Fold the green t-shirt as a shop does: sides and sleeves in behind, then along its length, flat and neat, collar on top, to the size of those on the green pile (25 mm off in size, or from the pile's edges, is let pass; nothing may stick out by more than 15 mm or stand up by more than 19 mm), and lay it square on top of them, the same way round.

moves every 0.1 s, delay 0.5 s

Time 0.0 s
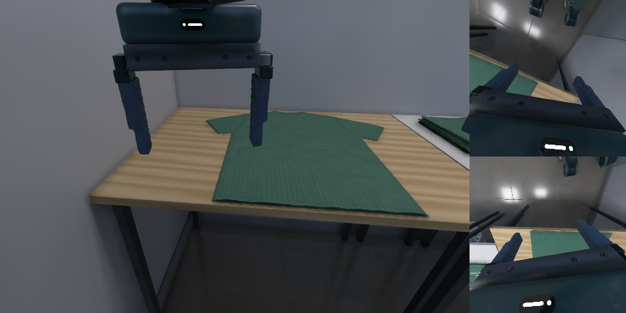C529 R578524310500600500401500487110e613493248 L490527309501600500401501485110e424486276 E491530

hold
R500498500 L500498500
R500492500e500492500 L500492500e500492500
R500484500e500483500 L500484500e500483500
R500477500e500478500 L500477500e500478500
R500473500e498476500 L500473500e501478499
R500476500e499478500 L500476500e501479500
R500479500e500480500 L500479500e500479500
R500480500e500480500 L500480500e500479500
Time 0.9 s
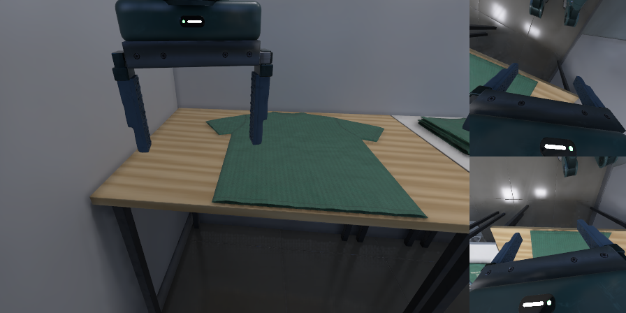C529 R578523310500600500401500487110e613494248 L490527309501600500401501485110e424487276 E491530

R500480500e500480500 L500480500e500480500
R500481500e500480500 L500481500e500480500
R500482500e501481500 L500482500e500480500
R500486500e502482500 L500486500e499481501
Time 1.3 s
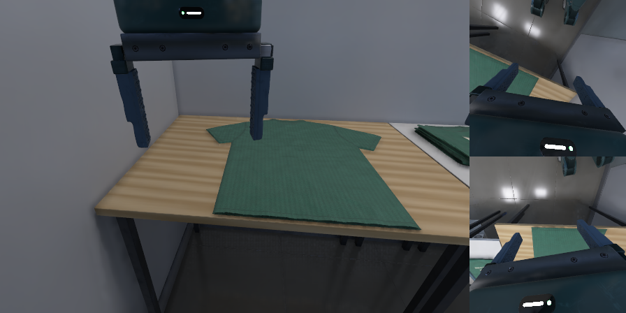C529 R578522310500600500401500487110e613493248 L490525309501600500401501485110e424486276 E491530

R500493500e502489500 L500493500e498488501
hold
hold
hold
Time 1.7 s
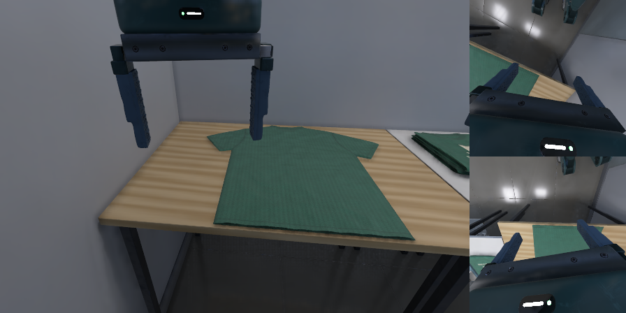C529 R578522310500600500401500487110e613493248 L490525309501600500401501485110e424486276 E491530

hold
hold
B501498499
B504495497
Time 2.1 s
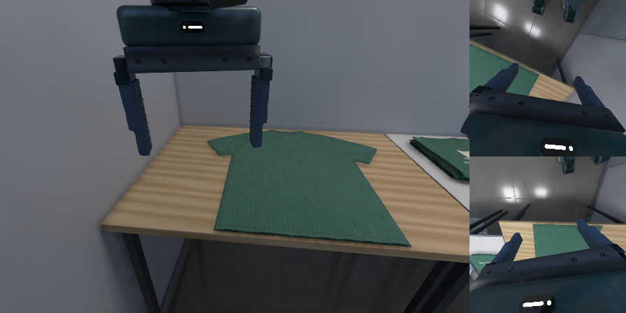C529 R578524310501600500401500487110e614493248 L490527309501600500401501485110e423486276 E491530

B507490495
B510486492
B513481490
B516478488
B518474486
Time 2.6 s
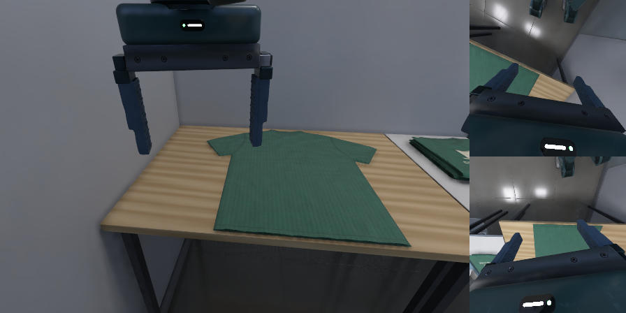C529 R578524310501600500401501487110e613493248 L490527309501600500401501485110e423486276 E491530

B520471484
B521468483
L501500500 B523466481
B524464480
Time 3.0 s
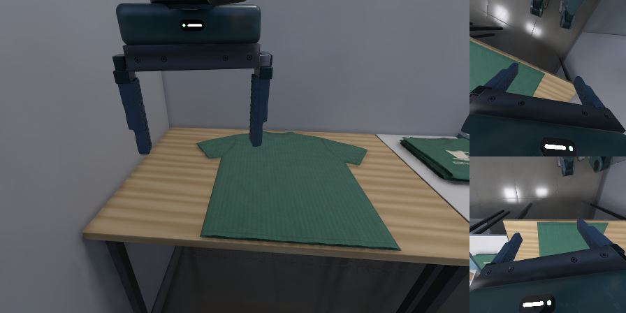C529 R578524310501600500401501487110e612493248 L490527309501600500401501485110e422486275 E491530

B525463480
B526463480
B526462479
B525462479
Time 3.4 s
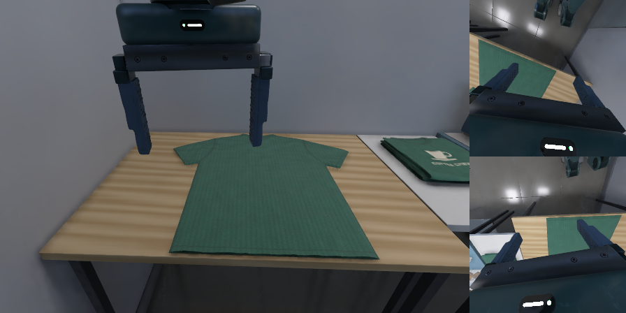C529 R578524310501600500401500487110e612493248 L490527309501600500401501485110e421486274 E491530

B525463480
B524465481
B523467482
B521470483
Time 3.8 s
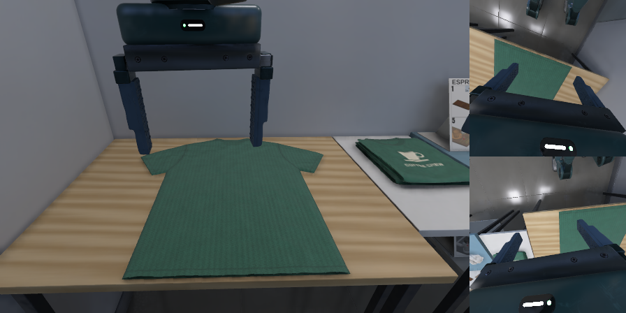C529 R578524310500600500401500487110e611493248 L490527309501600500401501485110e421486274 E491530

B519473485
B517476487
B514479489
B512483491
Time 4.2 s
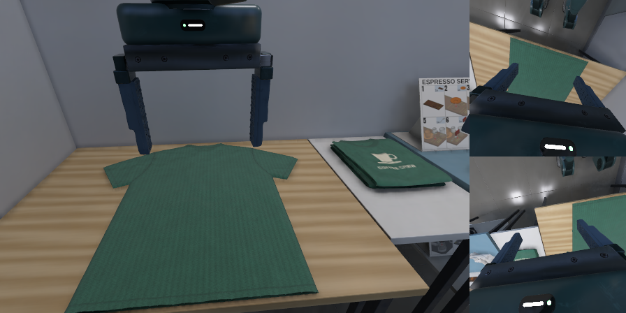C529 R578524310500600500401500487110e612493247 L490527309501600500401501485110e422486274 E491530

B509487493
B506491495
hold
hold
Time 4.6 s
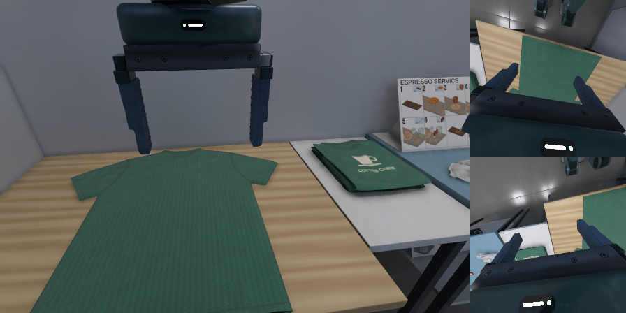C529 R578524310500600500401500487110e612493248 L490527309501600500401501485110e422486275 E491530

hold
hold
hold
hold
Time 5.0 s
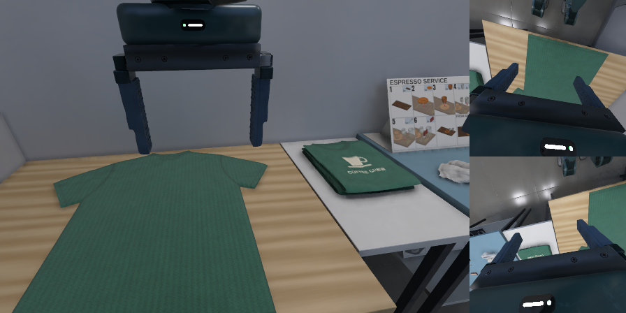C529 R578524310500600500401500487110e613493248 L490527309501600500401501485110e423486276 E491530

hold
E496502
E480509
E459519
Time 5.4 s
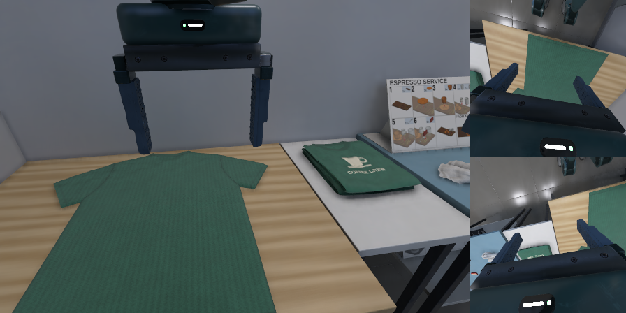C529 R578524310500600500401500487110e613493248 L490527309501600500401501485110e424486276 E491530

E446525
E453522
hold
hold
hold
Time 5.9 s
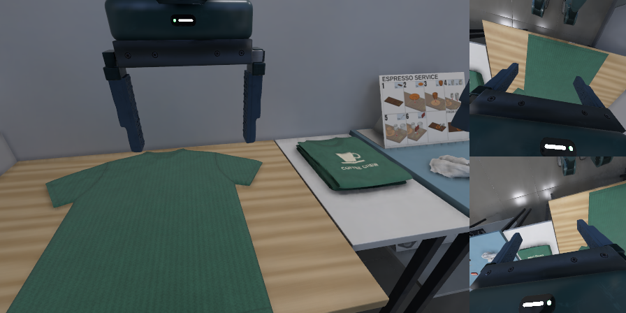C531 R572523316500600500402500480110e612492257 L485526309501600500402501478110e420485271 E487532

hold
hold
hold
hold
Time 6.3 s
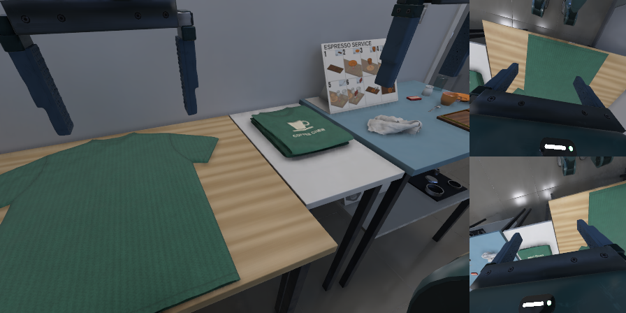C535 R558522327500600500406500465110e606491275 L472525307501600500407501464110e415483259 E478536

B505501500
B517502501
B532503502
B545503502
B553504502
B554505502
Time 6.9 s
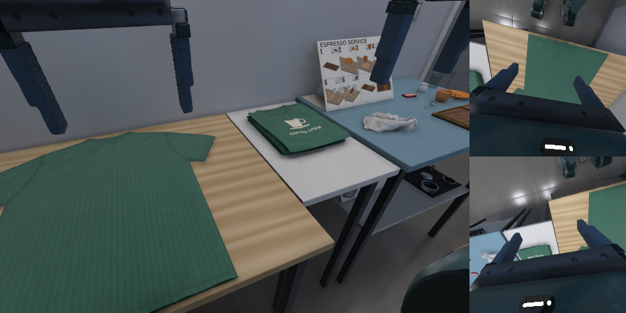C535 R557521328500600500407500464110e606491276 L472525306501600500407501463110e415483258 E478536

B549504502
B539503502
B525502501
hold
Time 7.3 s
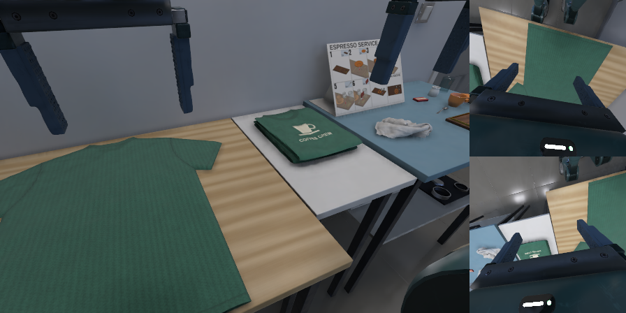C535 R557521328500600500407500464110e607491273 L472525306501600501407501463110e416483256 E478536

hold
hold
hold
hold
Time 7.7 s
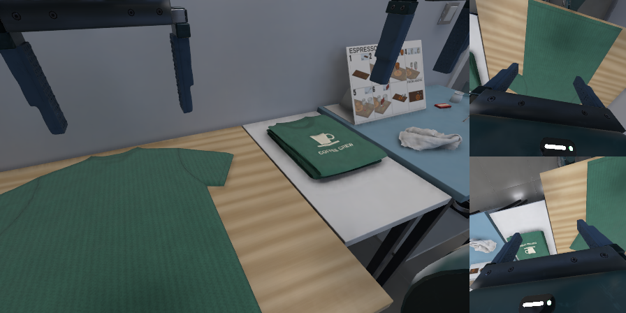C536 R557522328501600500407500464110e607490274 L472525306501600500407501463110e415483257 E478536

hold
hold
hold
R501500501500501500500
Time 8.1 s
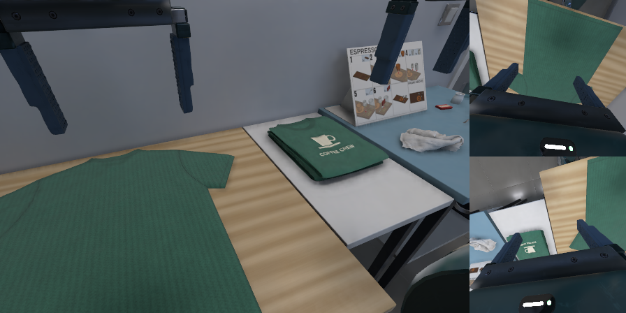C535 R557521328500600500407500464110e605490276 L472525306501600500407501463110e414483259 E478536

R503501502500503501500
R506502503501507502500
R508503505501510503500
R511503507501513504500
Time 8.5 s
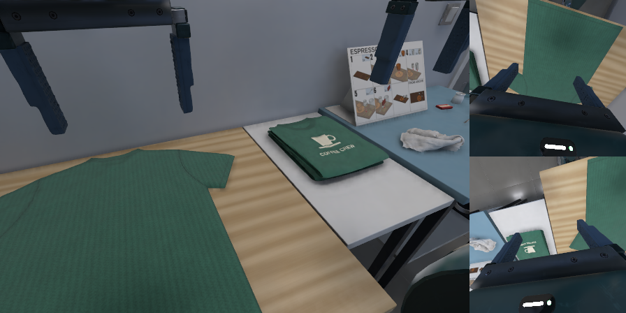C535 R557521328500600500407500464110e606490276 L472525306501600500407501463110e415483258 E478536

R514504509501517505500
R516507510501520506500
R517509511500522506500e513518500
R519511512499524507500
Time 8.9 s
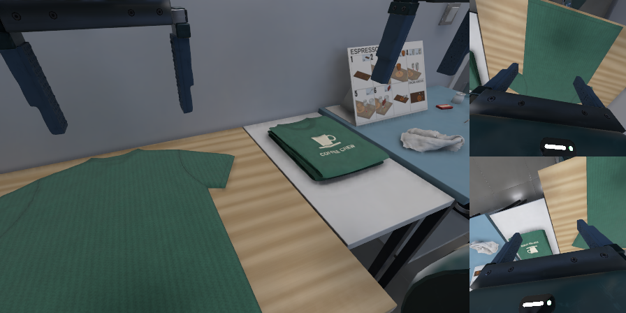C535 R559522329498600501404498473110e607492275 L472525306501600500407501463110e415483258 E478536

R520514514498527508500
R520517515498529509500e513524501
R519520516497531509500e513528503
R517524517494532510500e511529505
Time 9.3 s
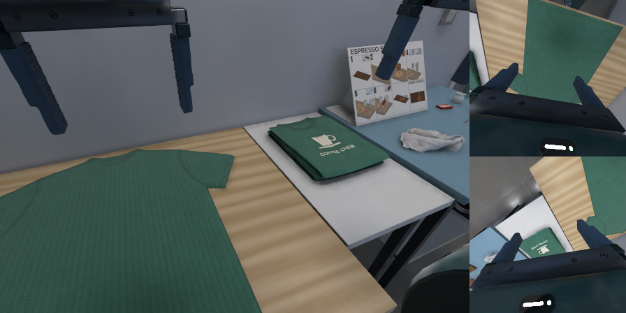C535 R565524333491599504400491498110e611496274 L472525306501600500407501463110e415483259 E478536

R515527518493533510500e509530507
R512530519492533510500e508532509
R508533520490533510500e506533511
R503535522488534509500e502532516
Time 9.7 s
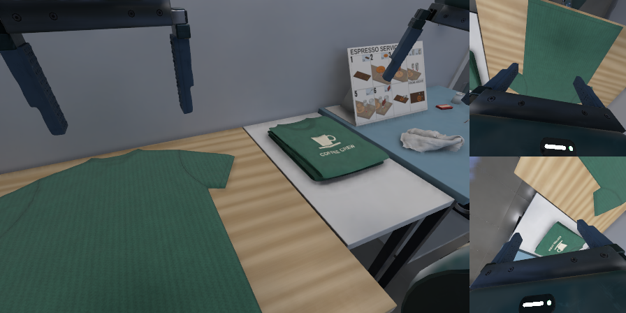C535 R574531339480598507410478539110e617506274 L472525306501600500407501463110e415483259 E478536

R497537523487533508500e499533519
R490538523486533508500e497531520
R484538524485532507500
R478537524485531505500e490529525
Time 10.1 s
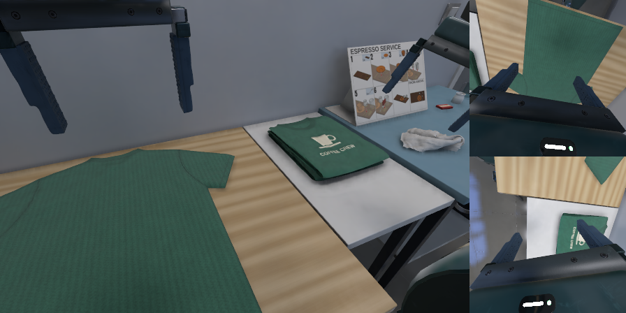C535 R580545348467594509450474583110e622523278 L472525306501600500407501463110e414483259 E478536

R472535524485530504500e487525526
R467531524485529503500e483520528
R463528523486527501500e480516529
R460525522487526499500e477514529
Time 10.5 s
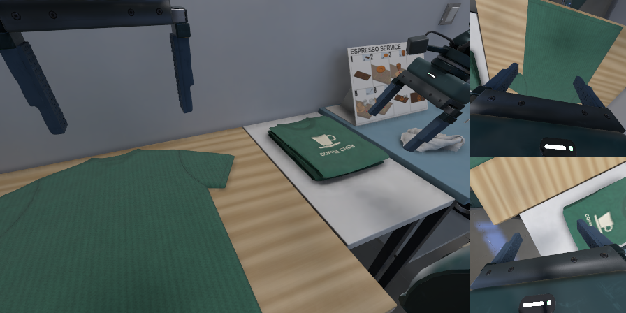C535 R578559357460591508494488599110e621534285 L472525306501600500407501463110e414483258 E478536

R457522520488526497500e475508529
R455518519490525496500e472504530
R455513519492525495500e471500528
R456510518494524494500e470496526
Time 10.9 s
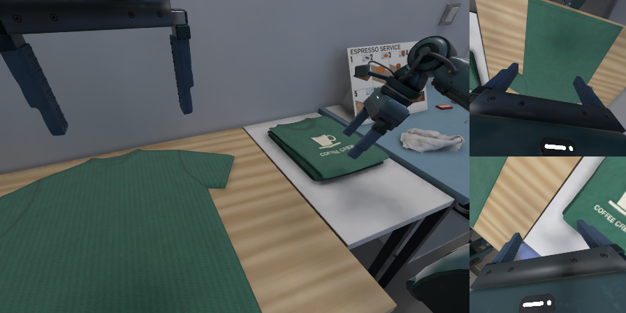C535 R565574368457590505537512592110e615546297 L472525306501600500407501463110e414483259 E478536

R457506516496523494500e469495524
R457503515499522494500e469491522
R459501515501521493500e467487521
R461499515503520493500e466485519
